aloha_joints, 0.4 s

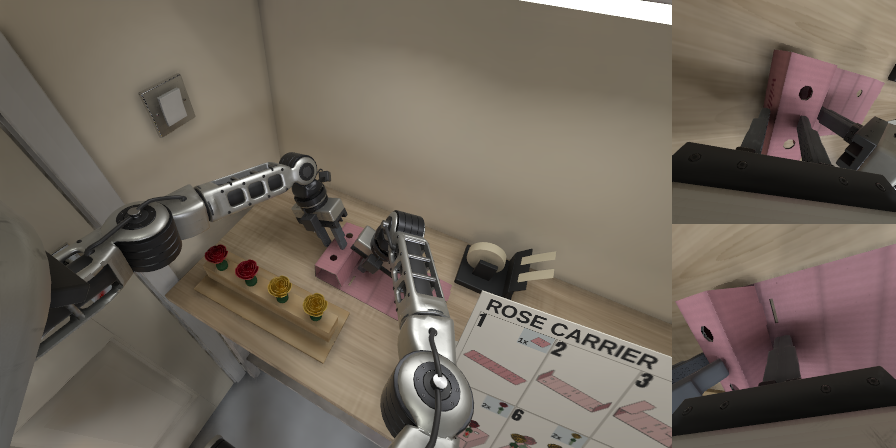R joints 80 2 -89 28 -80 70 25, 619 -32 20, 7 32 -94, -3 -94 -33, 0. L joints 84 4 -94 26 114 -74 16, 622 51 60, 1 -41 -91, -2 -91 41, 37. Torso joints 402. Camera 227 -150 655, 57 29 -77, 47 -88 2
[1.472, 0.073, -1.640, 0.453, 1.998, -1.292, 0.278, 0.34, 1.389, 0.029, -1.546, 0.496, -1.395, 1.219, 0.439, 0.00, 0.402]

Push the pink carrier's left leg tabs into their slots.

[1.459, 0.063, -1.639, 0.429, 1.994, -1.287, 0.263, 0.33, 1.375, 0.009, -1.521, 0.474, -1.376, 1.192, 0.420, 0.00, 0.402]
